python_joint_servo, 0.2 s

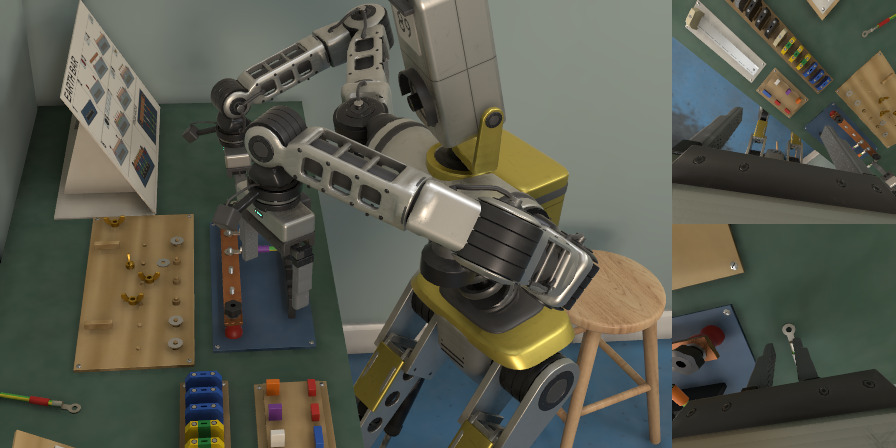R joints 77 133 -96 126 -90 76 21, 120 -497 29, -7 4 -100, -47 -88 0, 26. L joints 131 19 -100 85 -52 97 -114, 401 46 311, 0 0 -100, 0 -100 0, 110. Torso joints 338. Base. Camera 984 928 1152, -50 -64 -58, -81 59 4
right.servo_j([1.336, 2.322, -1.674, 2.208, -1.574, 1.333, 0.364])
right.gripper.move(0.026)
left.servo_j([2.287, 0.324, -1.748, 1.491, -0.902, 1.694, -1.994])
left.gripper.move(0.110)
torso.move(0.338)
base.move(0.000, 0.000, 0.000)

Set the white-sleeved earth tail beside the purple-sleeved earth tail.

right.servo_j([1.300, 2.297, -1.662, 2.164, -1.517, 1.445, 0.300])
left.servo_j([2.289, 0.324, -1.747, 1.488, -0.901, 1.696, -1.995])
torso.move(0.337)
